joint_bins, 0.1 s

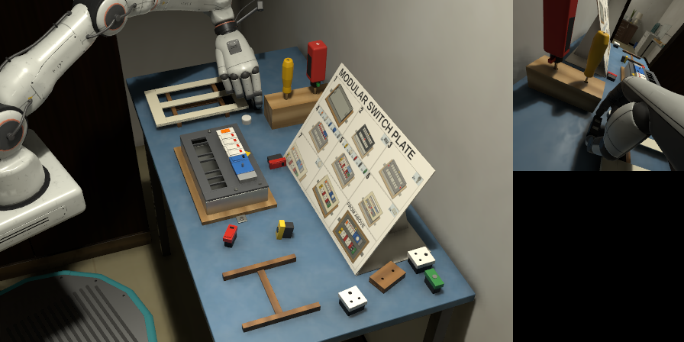R joints -14 63 51 -70 104 109, 773 7 38, 18 -13 -98, -42 -91 5, 29, tips 21 31 176, 22 102 178, 9 61 105, -14 57 94, -30 55 84. Torso joints 496. Base. Camera -160 -1231 1155, 45 59 -67, 79 -61 -1

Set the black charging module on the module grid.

128 128 128 128 128 128 46 129 129 128 128 127 128 128 128 128 128 128 128 128 128 128 128 128 128 128
